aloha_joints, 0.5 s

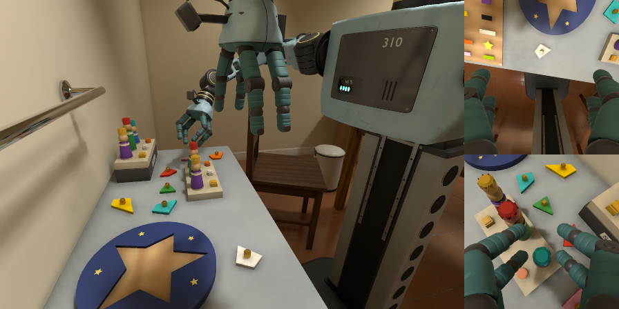R joints 62 102 -83 121 113 -33 48, 430 -338 124, 49 46 -74, 69 -73 0, 34, tips 19 -25 131, 19 25 131, -19 25 131, -19 -25 131. L joints 108 27 -86 97 -73 100 -18, 432 58 296, 0 0 -100, 0 -100 0, 112, tips 19 66 131, 19 -66 131, -19 -66 131, -19 66 131. Torso joints 621. Base. Camera 580 350 368, -37 -84 -39, -92 39 2
[1.877, 0.471, -1.501, 1.700, -1.270, 1.739, -0.306, 1.00, 0.019, 0.066, 0.131, 0.019, -0.066, 0.131, -0.019, -0.066, 0.131, -0.019, 0.066, 0.131, 1.083, 1.786, -1.447, 2.115, 1.970, -0.580, 0.838, 0.30, 0.019, -0.025, 0.131, 0.019, 0.025, 0.131, -0.019, 0.025, 0.131, -0.019, -0.025, 0.131, 0.621, 0.000, 0.000, 0.000]

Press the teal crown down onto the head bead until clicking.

[1.877, 0.471, -1.501, 1.701, -1.270, 1.738, -0.305, 1.00, 0.019, 0.066, 0.131, 0.019, -0.066, 0.131, -0.019, -0.066, 0.131, -0.019, 0.066, 0.131, 1.070, 1.774, -1.462, 2.106, 1.965, -0.556, 0.827, 0.30, 0.019, -0.025, 0.131, 0.019, 0.025, 0.131, -0.019, 0.022, 0.132, -0.019, -0.022, 0.132, 0.621, 0.000, 0.000, 0.000]
